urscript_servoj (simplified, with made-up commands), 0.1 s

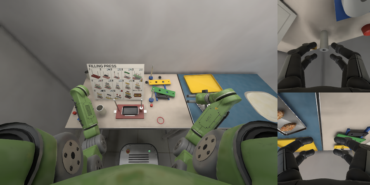R joints 41 -28 61 94 153 129 11, 440 -400 969, 50 0 -87, 0 100 0, 50, tips 18 -33 132, 18 33 132, -18 33 132, -18 -33 132. L joints 24 -14 40 89 132 98 87, 498 465 902, 36 49 -79, -81 59 0, 38, tips 18 27 146, 18 -27 147, -18 -27 146, -18 27 147. Torso joints 715. Base. Camera 104 -1 1550, 56 0 -83, -1 -100 0
right: servoj([0.7143, -0.4801, 1.0571, 1.6453, 2.6706, 2.2563, 0.1955])
right: rq_move(154)
right: set_thumb([0.018, -0.033, 0.132])
right: set_index([0.018, 0.033, 0.132])
right: set_middle([-0.018, 0.033, 0.132])
right: set_ring([-0.018, -0.033, 0.132])
left: servoj([0.4145, -0.2480, 0.7042, 1.5584, 2.3013, 1.7185, 1.5213])
left: rq_move(178)
left: set_thumb([0.018, 0.027, 0.146])
left: set_index([0.018, -0.027, 0.147])
left: set_middle([-0.018, -0.027, 0.146])
left: set_ring([-0.018, 0.027, 0.147])
set_torso([0.715])
set_base([0.000, 0.000, 0.0000])

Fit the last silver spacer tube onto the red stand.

right: servoj([0.7135, -0.4793, 1.0565, 1.6447, 2.6708, 2.2555, 0.1964])
right: rq_move(153)
right: set_middle([-0.018, 0.033, 0.131])
right: set_ring([-0.018, -0.033, 0.131])
left: servoj([0.4400, -0.3194, 0.6586, 1.6516, 2.4332, 1.5178, 1.4864])
left: rq_move(179)
left: set_ring([-0.018, 0.026, 0.146])
